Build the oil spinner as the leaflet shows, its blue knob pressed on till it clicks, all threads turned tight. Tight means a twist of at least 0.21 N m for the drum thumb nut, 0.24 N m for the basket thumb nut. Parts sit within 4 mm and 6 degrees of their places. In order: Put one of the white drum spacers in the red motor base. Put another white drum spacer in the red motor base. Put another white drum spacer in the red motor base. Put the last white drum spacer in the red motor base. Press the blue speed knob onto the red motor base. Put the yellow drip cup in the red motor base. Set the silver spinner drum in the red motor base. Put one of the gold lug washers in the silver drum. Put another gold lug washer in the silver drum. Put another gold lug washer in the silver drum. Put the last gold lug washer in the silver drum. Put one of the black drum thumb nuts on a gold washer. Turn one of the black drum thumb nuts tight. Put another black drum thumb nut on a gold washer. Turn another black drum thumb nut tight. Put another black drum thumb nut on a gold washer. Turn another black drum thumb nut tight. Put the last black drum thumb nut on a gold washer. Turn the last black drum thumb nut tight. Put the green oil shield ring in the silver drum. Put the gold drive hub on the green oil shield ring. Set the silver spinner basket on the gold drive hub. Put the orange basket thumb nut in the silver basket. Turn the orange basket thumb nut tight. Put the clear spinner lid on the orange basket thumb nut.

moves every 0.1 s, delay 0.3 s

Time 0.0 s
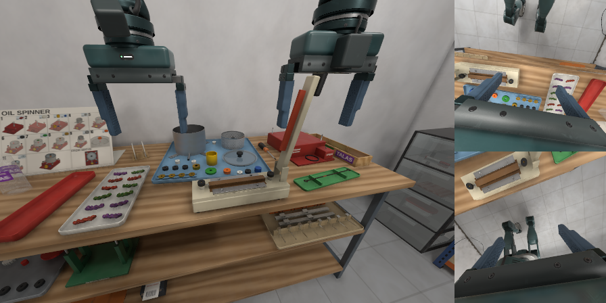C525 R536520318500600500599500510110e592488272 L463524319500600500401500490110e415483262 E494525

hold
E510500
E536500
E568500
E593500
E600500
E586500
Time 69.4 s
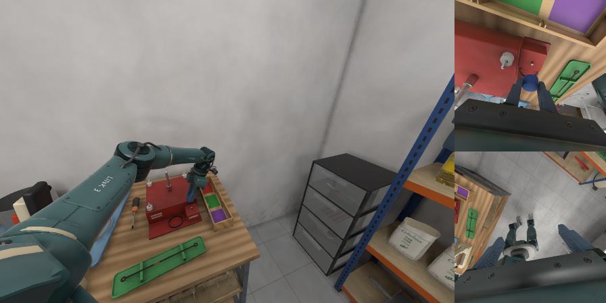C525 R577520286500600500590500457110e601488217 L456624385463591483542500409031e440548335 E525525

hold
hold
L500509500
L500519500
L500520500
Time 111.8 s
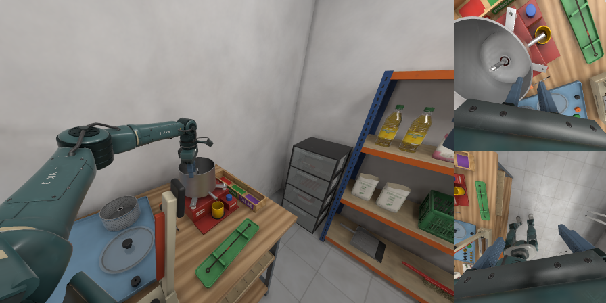C525 R577520286500600500590500457110e600488218 L460594394501600501497501400036e420536329 E525525

hold
hold
hold
hold
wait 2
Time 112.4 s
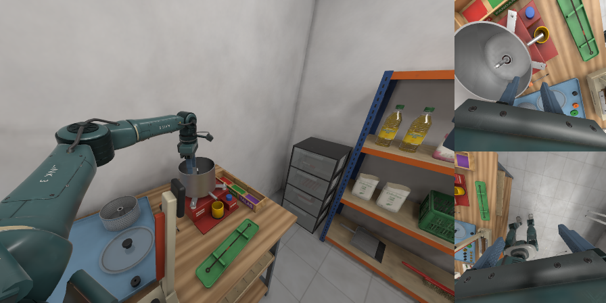C525 R577520286500600500590500457110e600488217 L460590394500600501496501400044e421533329 E525525

hold
L500501499
hold
L500500500
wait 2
B501499505
B503496514
B506493525
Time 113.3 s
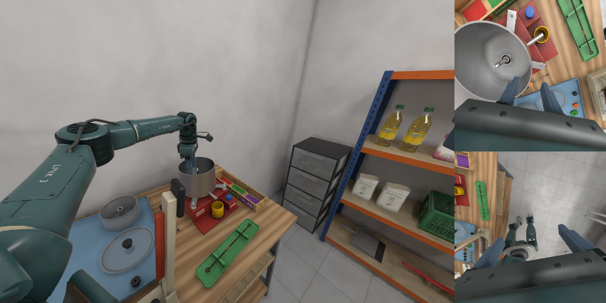C525 R577520286500600500590500457110e600488217 L460590394500600501496501400044e421533329 E525525

B508491535
B510488544
B512486551
B514485559
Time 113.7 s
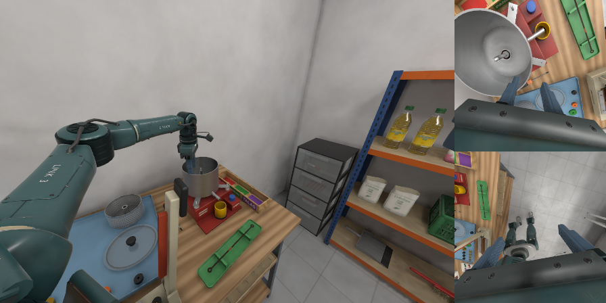C525 R577520286500600501590500457110e601488220 L460590394500600501496501400044e420533328 E525525

B516483565
B517481571
B518481575
B519481576
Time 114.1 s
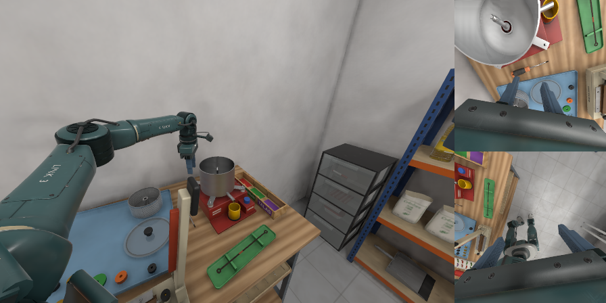C525 R577520286500600500590500457110e602488221 L460590394500600501496501400044e420533327 E525525

B519480578
B519479579
B519480577
B518481574
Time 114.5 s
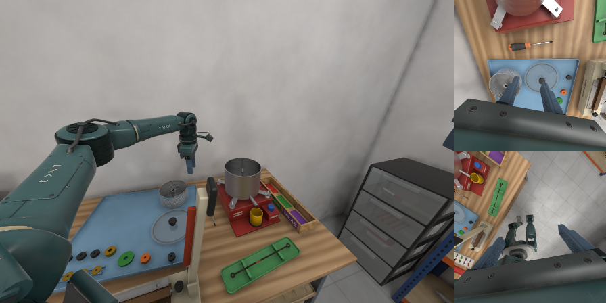C525 R577520286500600500590500457110e600488218 L460590394500600501496501400044e421533329 E525525

B516482569
B515483564
B514485558
B512487550
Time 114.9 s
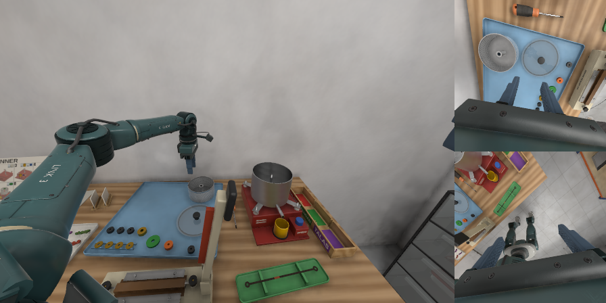C525 R577520286500600500590500457110e600488218 L460590394500600501496501400044e421533329 E525525

B510489542
B508491533
B505494523
B503497513
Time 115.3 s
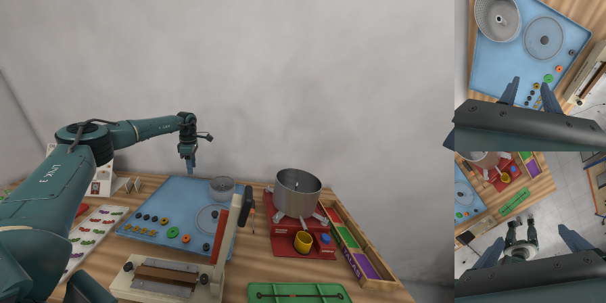C525 R577520286500600500590500457110e601488219 L460590393500600501496501400044e420533328 E525525

hold
hold
hold
hold
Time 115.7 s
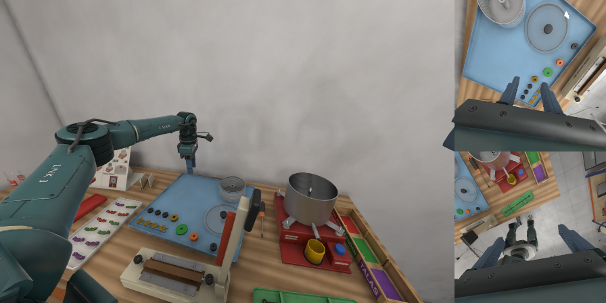C525 R577520286500600500590500457110e600488217 L460590394500600501496501400044e421533329 E525525

hold
L491511493500501504500
L480522486500502509500
L471531480501503513500
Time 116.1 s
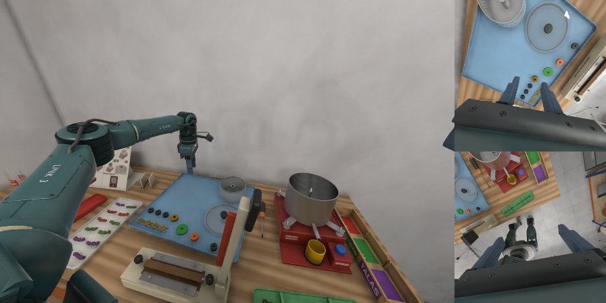C525 R577520286500600500590500457110e600488218 L460590394500600501496501400044e421533329 E525525

L465537476501504515500
L462541474501505517500
L462541474502507517500
L463541474503510517500
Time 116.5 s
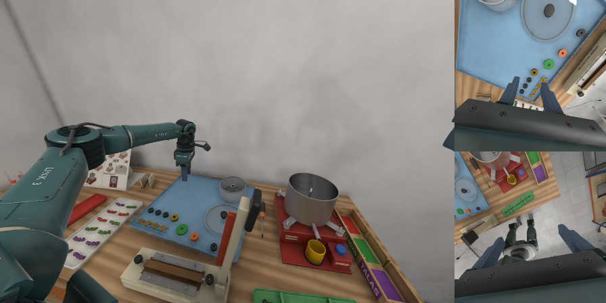C525 R577520286500600500590500457110e600488217 L451601387485599502492501400044e413536326 E525525

L463541475503511516500
L467540479502510514500e484522491
L473538484502509512500e488523494
L482533491501506507500
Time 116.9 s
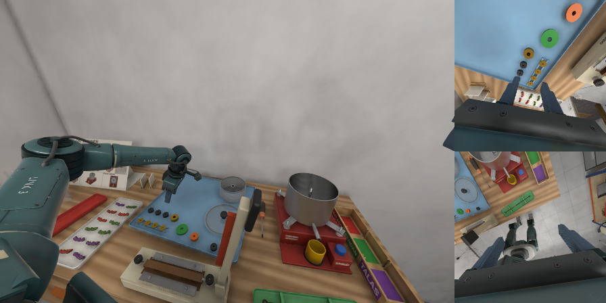C525 R577520286500600500590500457110e600488217 L434619375461591509480501402044e404542321 E525525

L492524498
L498513500
L500504500500500500500
hold
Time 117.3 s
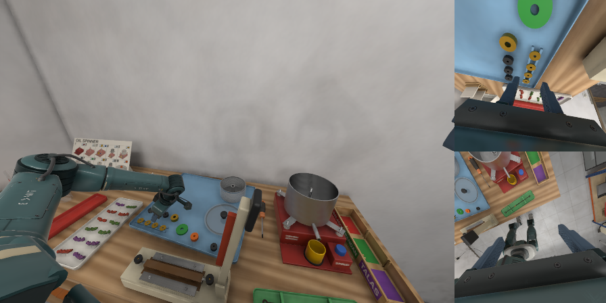C525 R577520286500600500590500457110e601488217 L424635369450585516469500405044e402549320 E525525

hold
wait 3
L501499501
hold
L500500500
